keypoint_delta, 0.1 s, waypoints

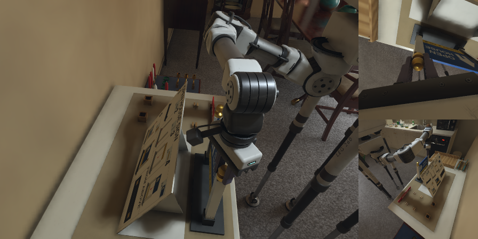R 124 431 296, -1 100 -1, -41 1 91, 24. Base. Camera 698, 4 67 74, 100 -5 0

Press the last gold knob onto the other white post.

R497508498493500527513500482 B500500500
